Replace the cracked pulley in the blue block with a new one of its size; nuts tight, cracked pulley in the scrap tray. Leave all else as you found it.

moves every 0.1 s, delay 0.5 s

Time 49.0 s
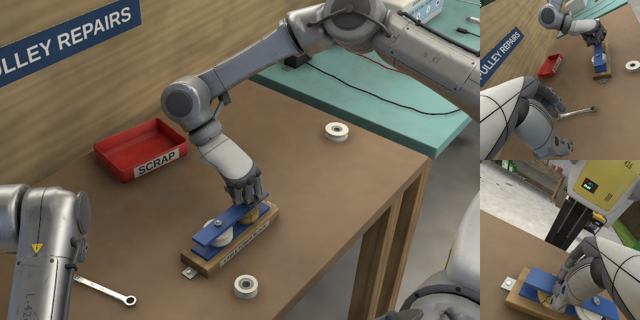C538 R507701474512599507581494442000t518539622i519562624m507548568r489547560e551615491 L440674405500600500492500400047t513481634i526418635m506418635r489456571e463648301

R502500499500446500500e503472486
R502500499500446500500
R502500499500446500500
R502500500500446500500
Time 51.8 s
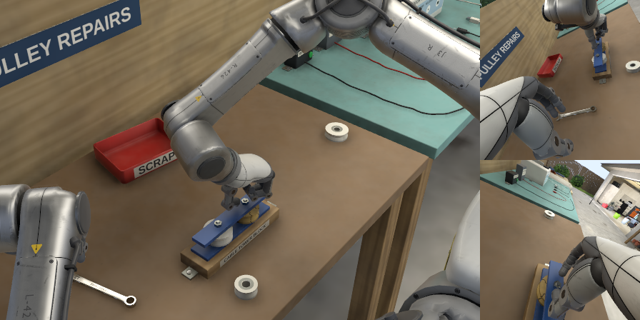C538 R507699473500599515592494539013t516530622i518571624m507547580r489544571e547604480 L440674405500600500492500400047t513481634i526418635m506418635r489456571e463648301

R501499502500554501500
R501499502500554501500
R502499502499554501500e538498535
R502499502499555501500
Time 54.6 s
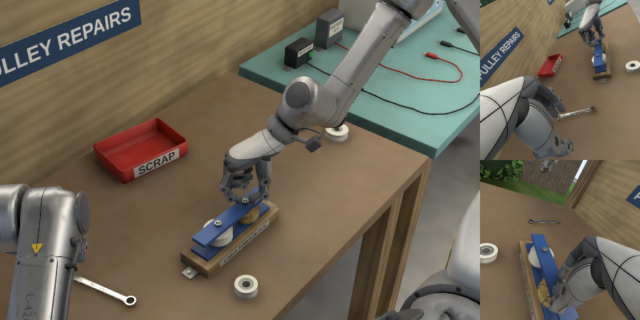C538 R507701473497599486401495487000t518538623i519563624m507547580r489544571e595598515 L440674405500600500492500400047t513481634i526418635m506418635r489456571e463648301

R499500501499445500500m500500497r500500497
R499500501500443500500t501508498i501495498m500500497r500500497
R499500500500443500500t501509497i501494497m500500497r500500497
R499500499500443500500t501509497i501493497m500500497r500501497
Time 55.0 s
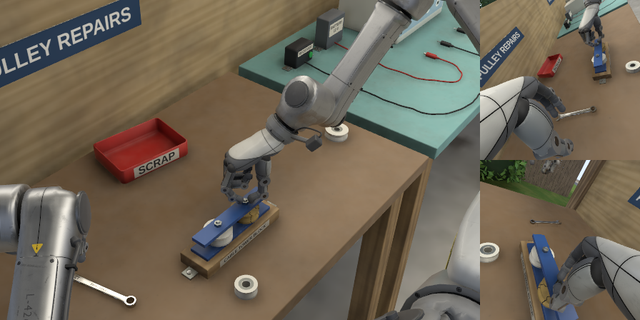C538 R507701473499599486403495474000t518539622i519562624m507547577r489544569e596600516 L440674405500600500492500400047t513481634i526418635m506418635r489456571e463648301

R499501499500442500500t501508497m500500497r500501497
R500501498500442500500
R500500498501442499500t501508497m500501497r500501498
R500500498501443499500e450510459
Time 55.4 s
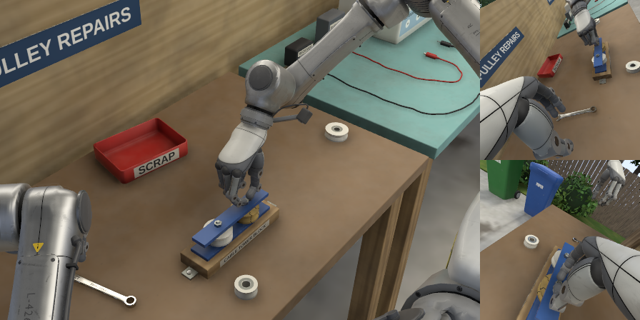C538 R507700474509599489452495412000t518539623i519562623m507547573r489544565e585609515 L440674405500600500492500400047t513481634i526418635m506418635r489456571e463648301

R500500498501443499500
R501500498501442500500t501508497m500501499r500501499
R501500498501442500500e472492463
R502500498501442500500
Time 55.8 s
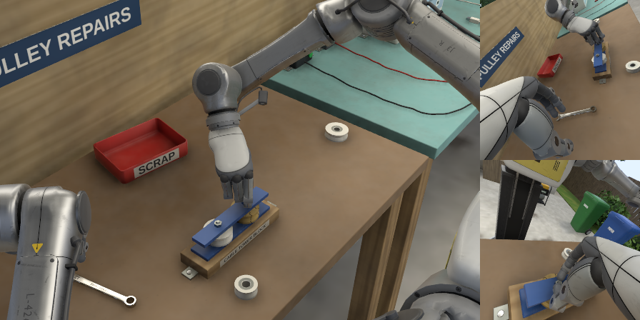C538 R507700474514599499533494406000t518539623i519562623m507547570r489545562e564615504 L440674405500600500492500400047t513481634i526418635m506418635r489456571e463648301

R502500498501442500500
R502500498501442499500e492477475
R502500499501443499500
R502500499500443500500
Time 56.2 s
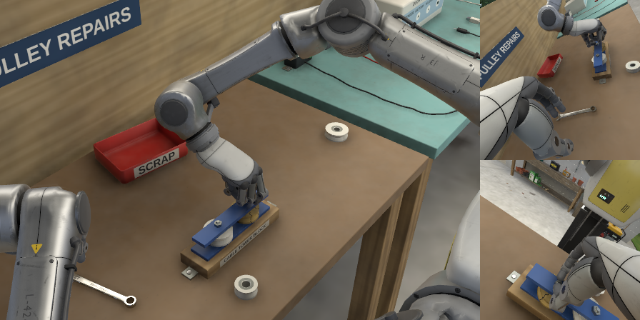C538 R507700474510599510592495461000t518539623i519562623m507549568r489546560e550614489 L440674405500600500492500400047t513481634i526418635m506418635r489456571e463648301

R502500499500442500500e508471491
R503500500500442500500
R502500500500442499500
R502500500500442499500e520475507
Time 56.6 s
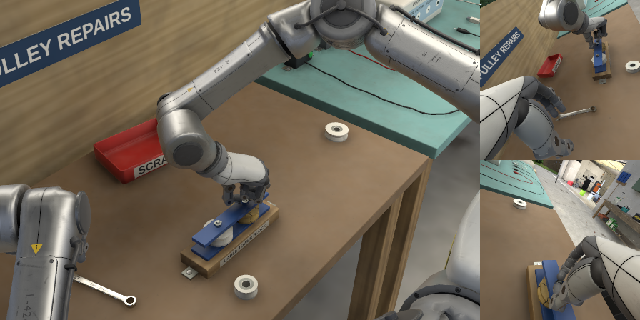C538 R507700474499599515591494542000t518539622i519562623m507549568r489546560e547603480 L440674405500600500492500400047t513481634i526418635m506418635r489456571e463648301

R502500501500443500500
R502500501500443500500
R501500501500443500500e532487526
R502500501500446500500t500506498i501495498
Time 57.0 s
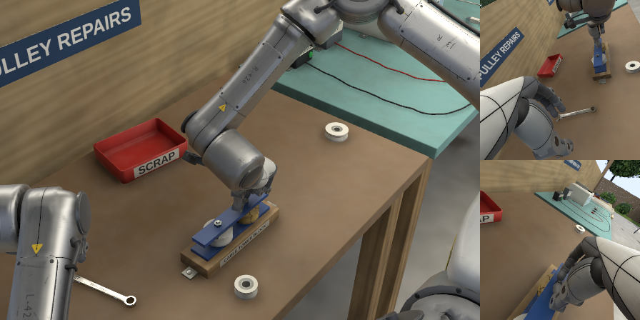C538 R507700473489599509529495595000t518539622i519562623m507549568r489546560e553591479 L440674405500600500492500400047t513481634i526418635m506418635r489456571e463648301

R502500500500463500500t500502499i500498499
R502500500500486500500t500499500i500501500
R501499499500517500500e487502489
R501498498500542500500t500499500i500502500
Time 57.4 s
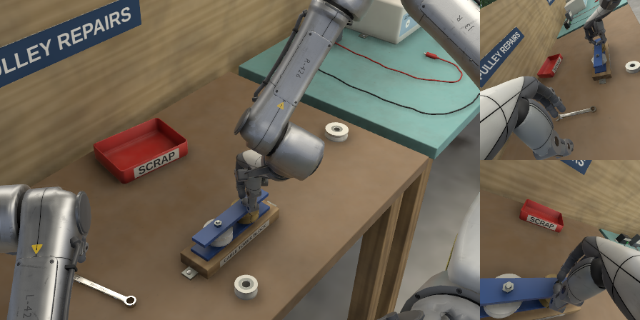C538 R507700473486599498449495586000t518539623i519562623m507549568r489546560e565583486 L440674405500600500492500400047t513481634i526418635m506418635r489456571e463648301

R501498498500555500500t500499500e464511470
R501498498500558500500t499496500i499505500m500499505r500498504
R501498499500558500500t499493500i499508501m500498508r500499506
R501498499500557500500i499506501m500498508r500499506
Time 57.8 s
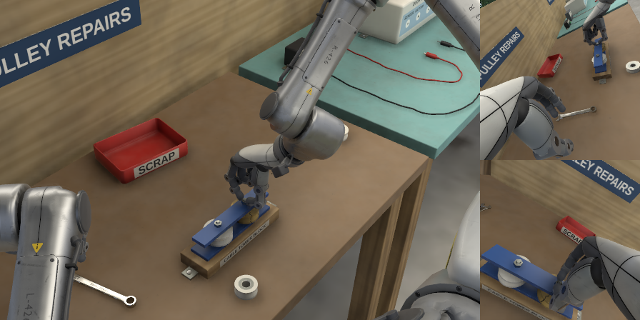C538 R507700473487599494431495572001t518538622i519563623m507549568r489546560e570582490 L440674405500600500492500400047t513481634i526418635m506418635r489456571e463648301

R501499499500557499500m500500506r500499506
R500499498500558499500m500500504r500499505e479530494
R500500498500558500500t500499500
R500500499500558500500
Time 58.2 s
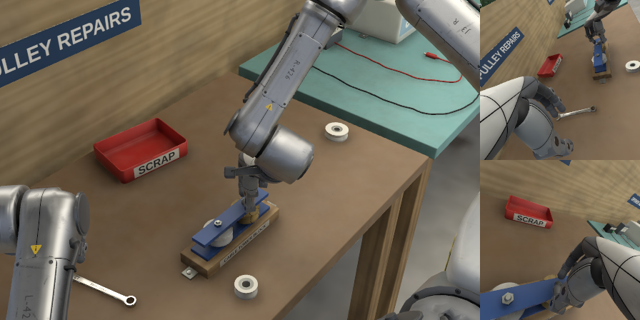C538 R507699473486599506505495600007t517534622i518568624m507547573r489545564e557587480 L440674405500600500492500400047t513481634i526418635m506418635r489456571e463648301

R500500501499557500500m499500501
R500500501499557501500
R500500501500557501500e503527519
R501499501500557500500 L502499500
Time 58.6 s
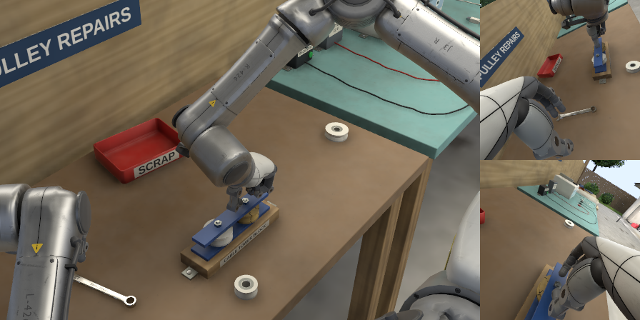C538 R507699473496599514577494563012t516531622i518571624m507547579r489544571e548598478 L440674405500600500492500400047t513481634i526418635m506418635r489456571e463648301

R501499502499557500500
R501499502499558501500
R501499502499558501500e531506536
R502499502499558501500
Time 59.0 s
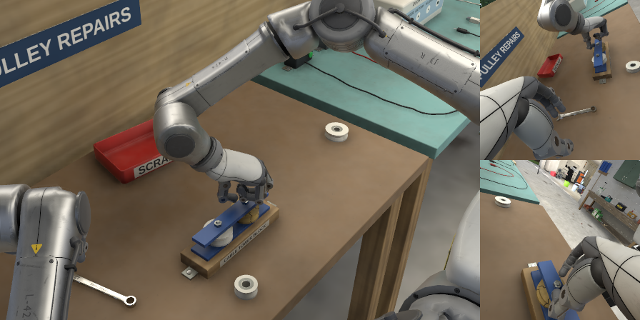C538 R507699473507599513599495486012t516530622i518571624m506546580r489544571e548610485 L440674405500600500492500400047t513481634i526418635m506418635r489456571e463648301

R502499502499558501500
R502498502499558501500e548490534
R502499501499558501500
R502500501499558501500
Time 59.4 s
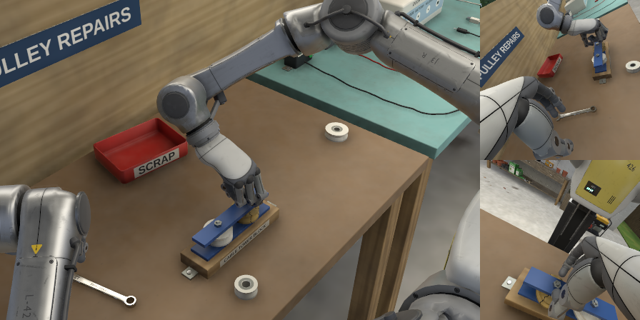C538 R507699473515599504556495417012t516530622i518571624m506546580r489544571e558615498 L440674405500600500492500400047t513481634i526418635m506418635r489456571e463648301

R503501501499558502500
R503500501499558502500
R503499500500558501500
R503500500500554501500
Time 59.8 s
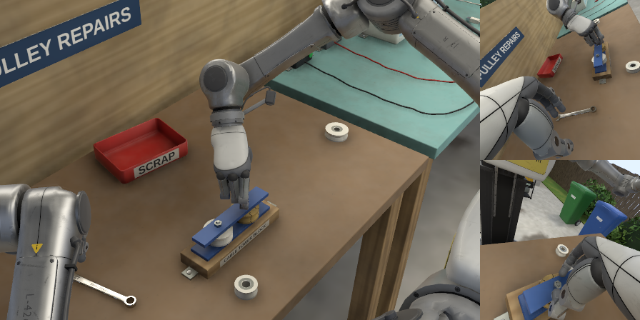C538 R507700473513599493477496403012t516530622i518571624m506546580r489544571e577610512 L440674405500600500492500400047t513481634i526418635m506418635r489456571e463648300

R503499500500535502500
hold
hold
R501500501500500500500
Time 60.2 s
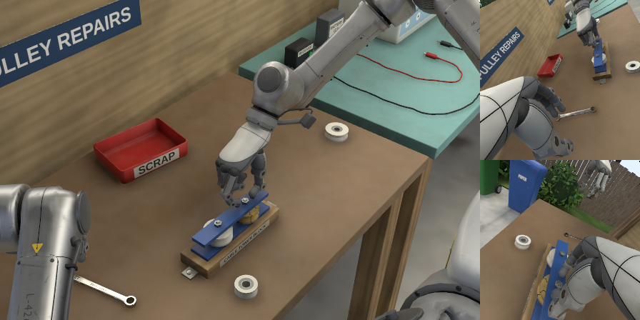C538 R507700473503599486412496452012t516530622i518571624m506546580r489544571e594602517 L440674405500600500492500400047t513481634i526418635m506418635r489456571e463648300

Rt500502500i500497500
Rt501505500i501494500
R501499499t501505500
Rt501506500i501494500
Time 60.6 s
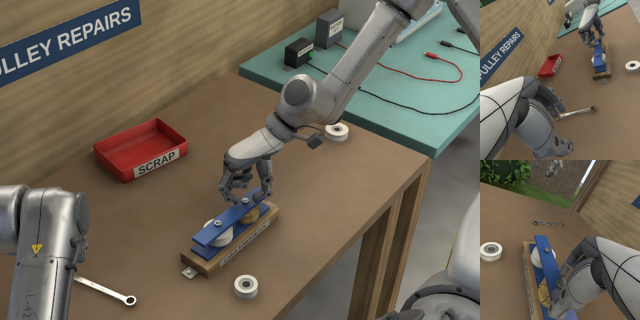C538 R507700473497599486402494481012t516530622i518571624m506546580r489544571e596599516 L440674405500600500492500400047t513481634i526418635m506418635r489456571e463648301

Rt501505500i500494500
Rt501505500i500495499
Rt500503499i500496498m500501500
Rt500505498i501494497m500501498r500500498
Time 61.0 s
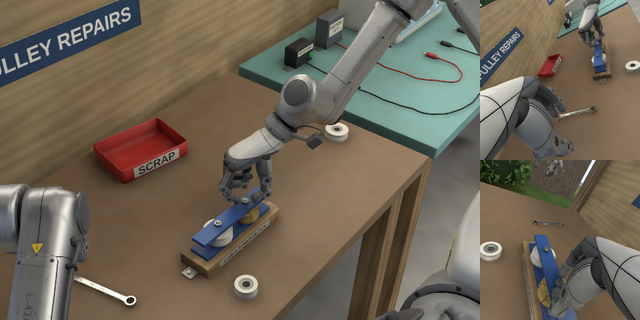C538 R507701473497599486402495481006t517534623i519567624m506546580r489544571e596599516 L440674405500600500492500400047t513481634i526418635m506418635r489456571e463648301

R501499500500497500500t500505498m501500497r500500497
R500500500500477500500t500505498m500500497r500500497
R500500500500456500500t500506498i501494498m500500497r500500497
R500500501500446500500t501508498m500500497r500500497
R499500501500444500500t501508497i501494497m500500497r500500497
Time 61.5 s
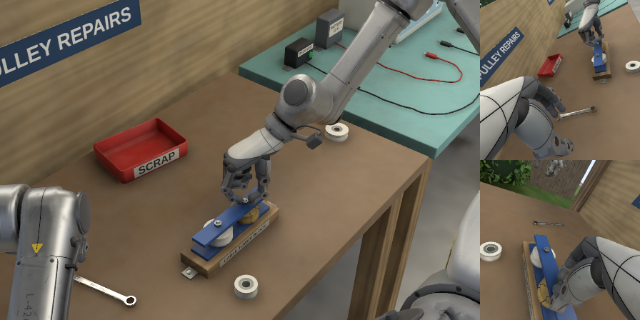C538 R507700473497599486402495481000t518539622i519562624m506547579r489544571e596599516 L440674405500600500492500400047t513481634i526418635m506418635r489456571e463648301

R499501500500443500500t501508497i501493497m500500497r500501497
R499501500500443500500e447519478
R499501500500443500500t501508497m500500497r500501497
R499501499500443500500
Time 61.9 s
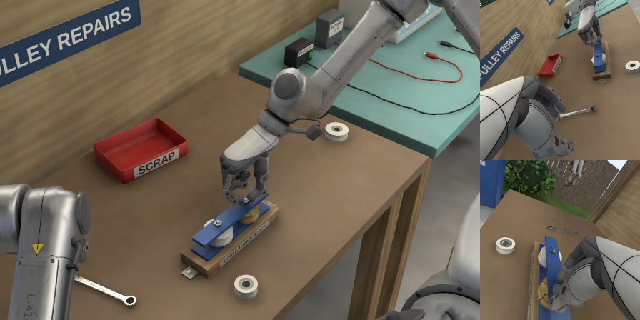C538 R507700473503599486418495443000t518538622i519561624m507547575r489544567e592605517 L440674405500600500492500400047t513481634i526418635m506418635r489456571e463648301

R500501499501444499500t501508497m500501497r500501498
R500501499501443499500
R500501499501443499500e459504459
R501501498501443500500
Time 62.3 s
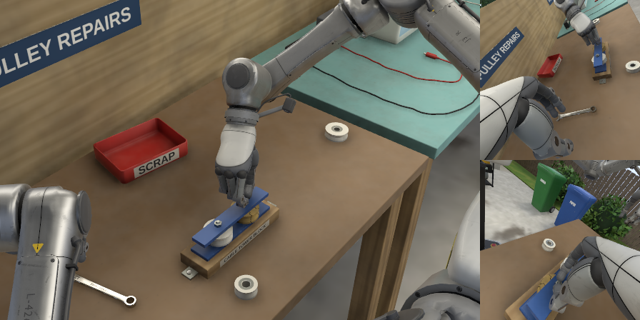C538 R507700473512599493487494401000t518539622i519561624m507547572r489545563e573613510 L440674405500600500492500400047t513481634i526418635m506418635r489456571e463648301

R501501498501443500500
R501501498501443500500t501507498i501494498m500501500
R502501499501443500500e486480471
R502501499501443500500
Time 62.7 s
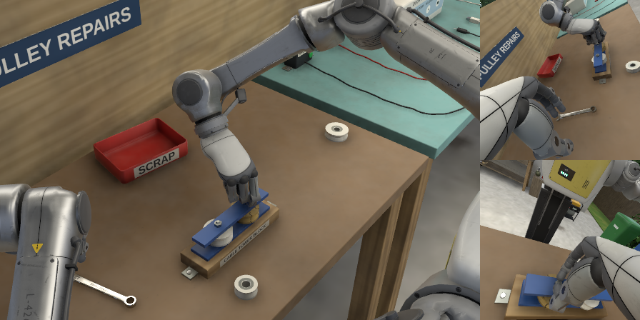C538 R507700474514599504564494423000t518539622i519562624m507548568r489546561e555616496 L440674405500600500492500400047t513481634i526418635m506418635r489456571e463648301

R502501499501443500500t500505498i500495498m500499502r500500502
R502501500500443500500
R502501500500443499500e508472491
R502500500500443499500t500505498m500500502r500499501
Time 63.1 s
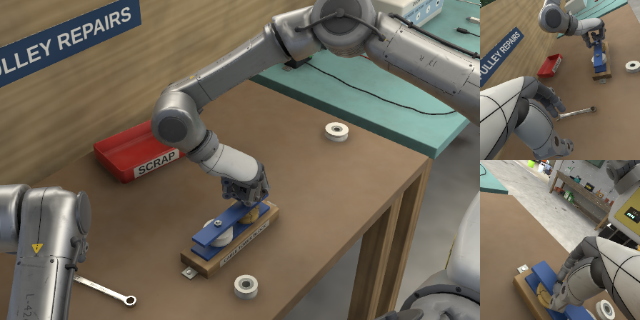C538 R507700473506599513600495494000t518539622i519562624m507548568r489546561e548609483 L440674405500600500492500400047t513481634i526418635m506418635r489456571e463648301

R502500500500444500500
R502500500500444500500
R502500501500443500500e524478513
R502500501500443500500t500506498i501494498
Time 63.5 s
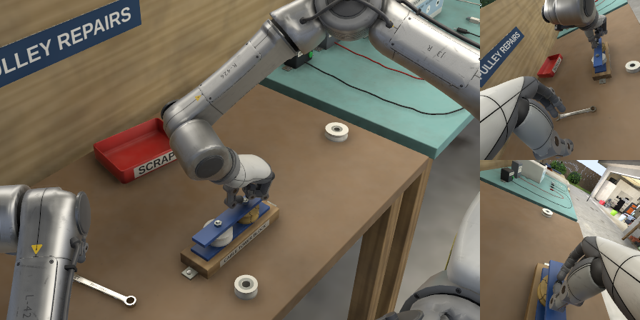C538 R507700473494599513572495570000t518539622i519562624m507548570r489546562e550597478 L440674405500600500492500400047t513481634i526418635m506418635r489456571e463648301

R502500501500444500500t500507497m500500499
R502500501500447500500t500506498i501495498r500500499e534492528
R502500501500464500500t500502499i500498499r500500499
R502500500500486500500t500499500i500501500m500500501r500500501
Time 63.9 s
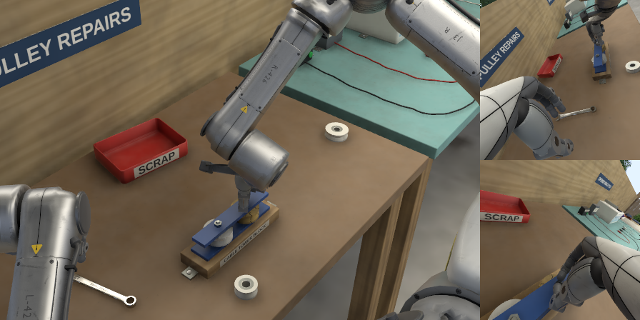C538 R507700473486599505497494600000t518539622i519562624m507548571r489545563e559586481 L440674405500600500492500400047t513481634i526418635m506418635r489456571e463648301

R502500500500516500500r500500501
R501499499500541500500t500499500i500502500e472506478
R501498498500552500500t500498500
R501497498500554500500t499497500i499504500
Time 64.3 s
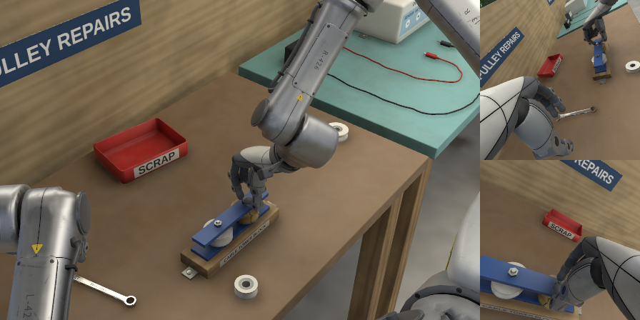C538 R507700473487599494428494569000t518539622i519562624m507548571r489545563e571581491 L440674405500600500492500400047t513481634i526418635m506418635r489456571e463648301

R501498499500555500500t499494500i499507500m500500502r500499504e469518479
R501498499500555500500t499494500m500501504r500499505
R501499499500555500500m500500506r500499506
R501499499500555500500i500502500m500499506
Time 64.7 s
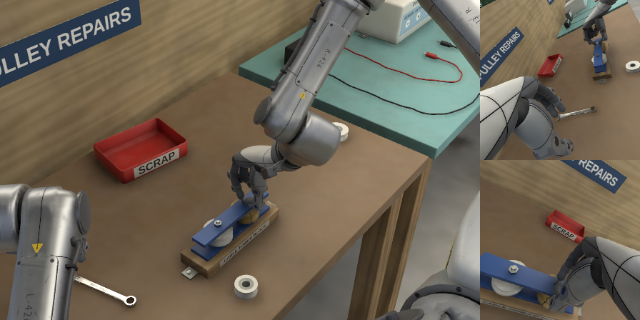C538 R507700473486599498452495588002t518537622i519563623m507548572r489545563e563583485 L440674405500600500492500400047t513481634i526418635m506418635r489456571e463648301

R500500499499554500500i500501500m500500502e483530498
R500500499499554500500m500500502r500500501
R500500500499555500500
R500500500499555500500
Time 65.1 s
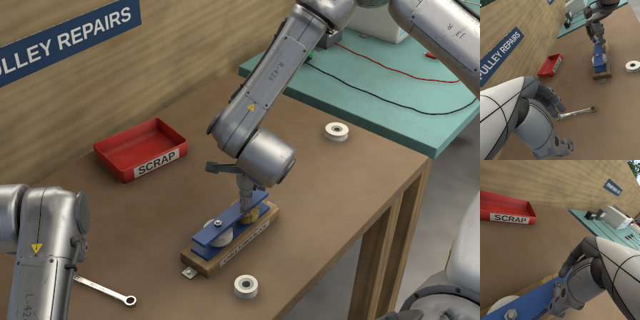C538 R507699473488599509529494596012t517531622i518570623m507548575r489544568e553591478 L440674405500600500492500400047t513481634i526418635m506418635r489456571e463648301

R500500501500554500500
R501500501500554500500e504526519
R501499501499555500500
R501499502499555501500
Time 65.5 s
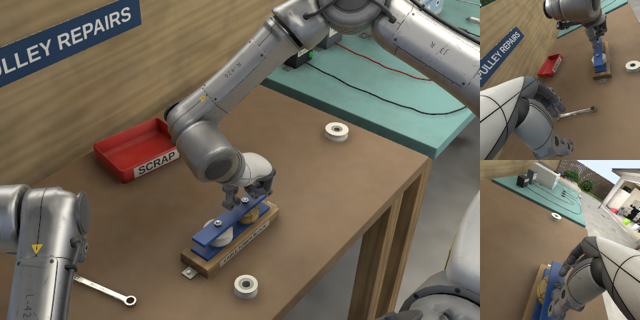C538 R507699473498599515588495547013t516530622i518571623m507547579r489544571e548603480 L440674405500600500492500400047t513481634i526418635m506418635r489456571e463648301

R501499502499555501500
R501499502499554501500e528505533
R502499502499555500500
R502499502499555500500
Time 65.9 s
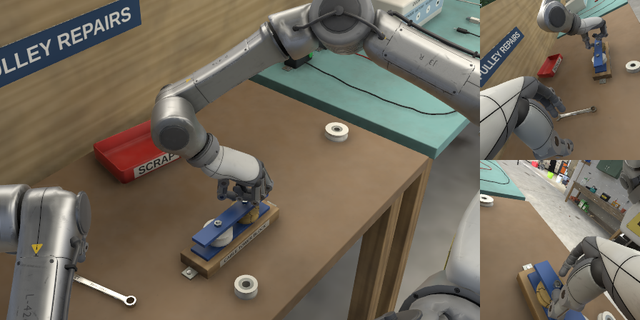C538 R507699473509599512596495471013t516530622i518571623m507547580r489544571e550613488 L440674405500600500492500400047t513481634i526418635m506418635r489456571e463648301

R502499502499555501500
R502498502499555502500e548488529
R502498501499555502500
R503500501499555501500
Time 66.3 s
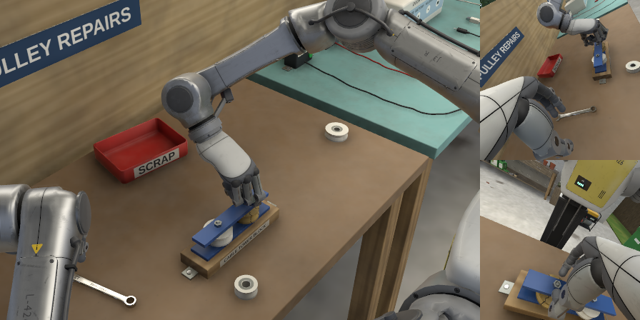C538 R507699474515599503547495412013t516530622i518571623m507547580r489544571e562614502 L440674405500600500492500400047t513481634i526418635m506418635r489456571e463648301

R503501501499555501500
R502500501499555501500
R502500500499555501500
R503500500500551501500
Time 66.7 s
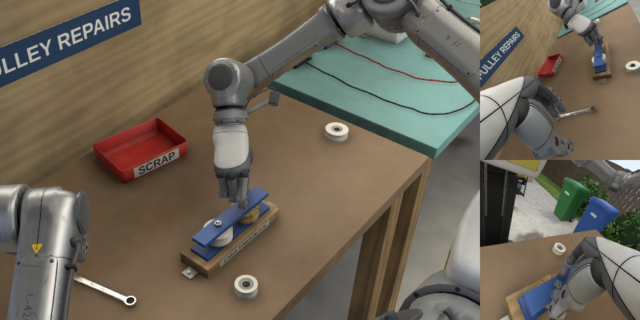C538 R507699474512599492471496404013t516530622i518571623m507547580r489544571e582608514 L440674405500600500492500400047t513481634i526418635m506418635r489456571e463648300

R503500501501533501500
R502499501501513501500
hold
hold
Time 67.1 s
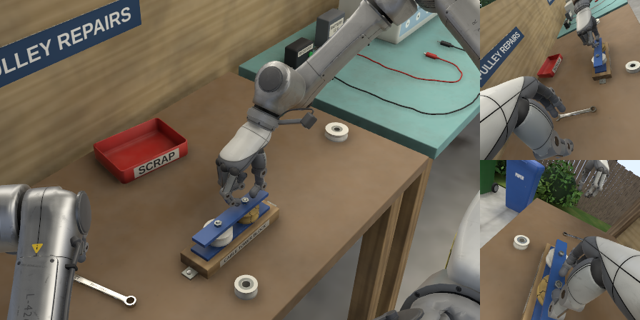C538 R507700473503599485412495453013t516530622i518571623m507547580r489544571e595601517 L440674405500600500492500400047t513481634i526418635m506418635r489456571e463648300

hold
hold
Rt500503500i500497500
Rt501505500i500495500
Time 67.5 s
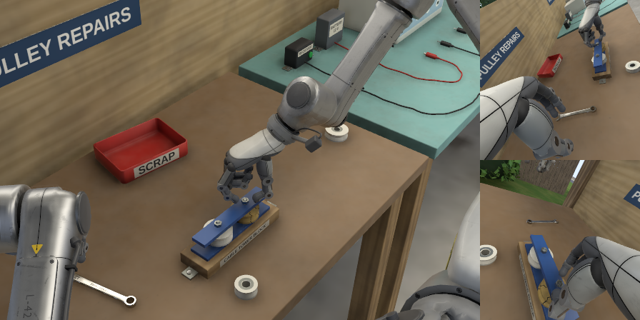C538 R507700473496599486401495490013t516530622i518571623m507547580r489544571e595597515 L440674405500600500492500400047t513481634i526418635m506418635r489456571e463648301

R501500500t501505500
Rt501505500i501495500
Rt501505500i501495500
Rt501505500i501495500
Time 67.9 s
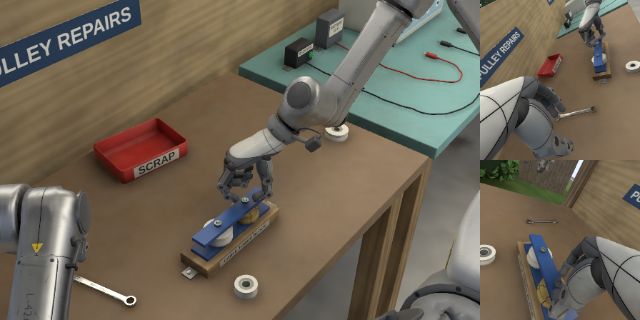C538 R507700474496599486401495490013t516530622i518571623m507547580r489544571e595597515 L440674405500600500492500400047t513481634i526418635m506418635r489456571e463648301

Rt500501500i500499500
Rt500503499i500498499m500500499r500500499
Rt500504498i500496498m500500497r500500497
Rt501505498i501495498m500500496
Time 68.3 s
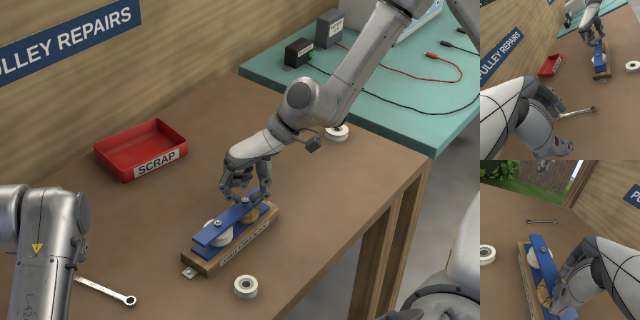C538 R507700474496599486401495490004t517536622i519565624m507547580r489544571e595597515 L440674405500600500492500400047t513481634i526418635m506418635r489456571e463648301

R501499500500489500500t500505499r500500497
R500499500500468500500t500505499m500500497r500500497
R500500500500453500500t500506498m500500497r500500497
R499500501500447500500t500507498i500495498m500500497r500501497
R499500500499446500500t501508497m500500497r500501497
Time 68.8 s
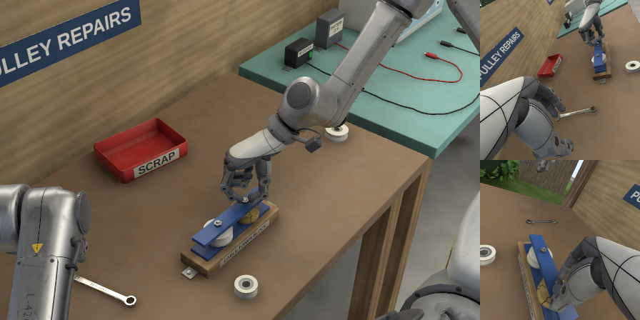C538 R507700473496599486401495490000t518539622i519563623m507547578r489544569e595597515 L440674405500600500492500400047t513481634i526418635m506418635r489456571e463648301

R499500500499447500500t501508497m500500497r500501497
R499500499500447499500t501508497i501494497m500500497
R499500499500446499500t501508497m500501497r500501498
R500500499500446499500
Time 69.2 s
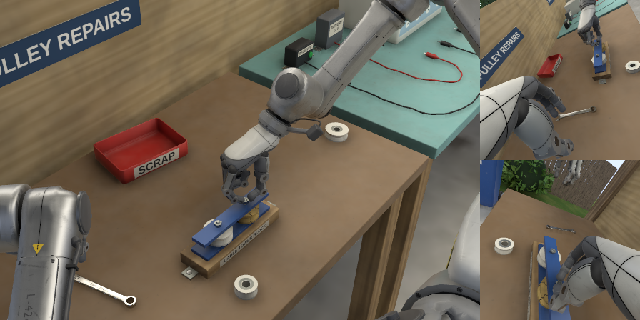C538 R507700473503599486417495445000t518539622i519562623m507547574r489544565e592605517 L440674405500600500492500400047t513481634i526418635m506418635r489456571e463648301

R500501498500446500500e449512465
R500501498501446500500
R501500498501446500500
R501500498501447499500
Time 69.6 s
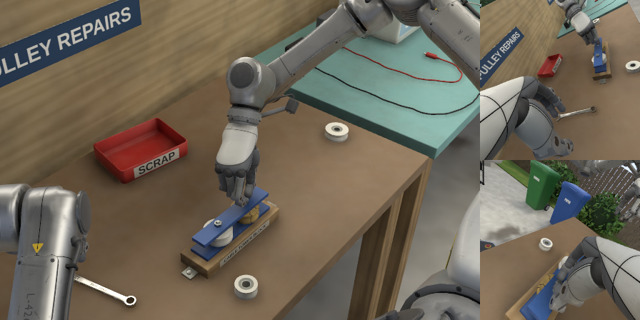C538 R507700474512599492480494402000t518539622i519562623m507547570r489545562e575613511 L440674405500600500492500400047t513481634i526418635m506418635r489456571e463648301

R501500498501447499500
R502500498501446500500
R502500498501446500500e483483469
R502500498501446500500
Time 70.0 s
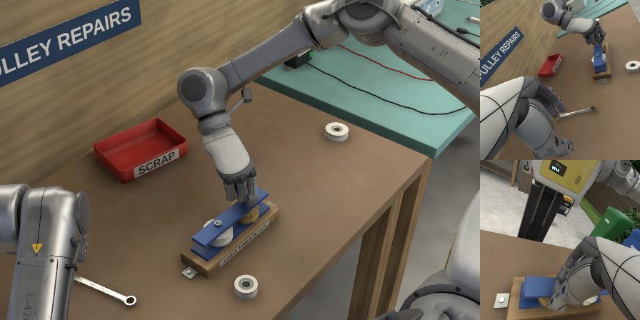C538 R507700474514599502555494416000t518539622i519562623m507548568r489546561e557616498 L440674405500600500492500400047t513481634i526418635m506418635r489456571e463648301

R502500499501446500500t500507497r500501499
R502500499500446500500
R502500500500447499500e503474487
R502500500500447499500t500507498
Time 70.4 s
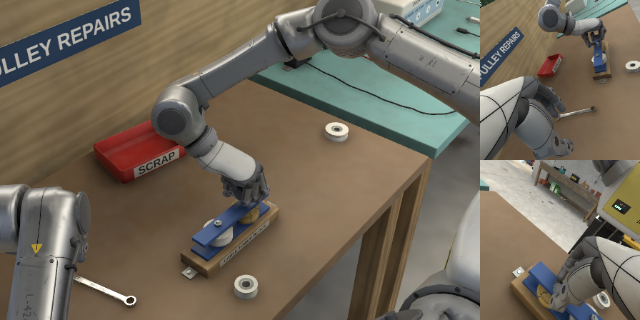C538 R507700474508599512598495479000t518539622i519562623m507548568r489546561e548611485 L440674405500600500492500400047t513481634i526418635m506418635r489456571e463648301

R502500500501446500500t500507498
R502500500500446500500t500507498
R502500501500447500500t500507497
R502500501500447500500t500507497e522479512
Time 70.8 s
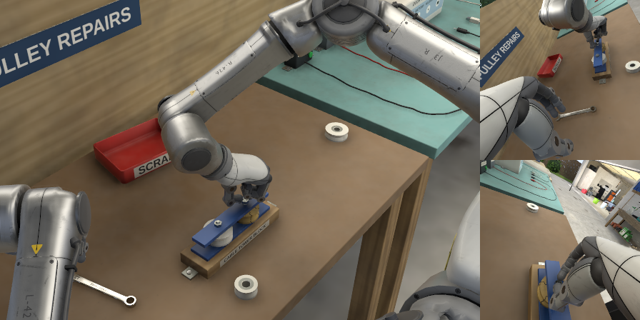C538 R507700473497599514584495554000t518539622i519563623m507548568r489547560e548600479 L440674405500600500492500400047t513481634i526418635m506418635r489456571e463648301

R502500501500447500500t500507497
R501500501500448500500t500507497
R501500501500448500500t500507498e533491527
R502500501500458500500t500504499i501497499
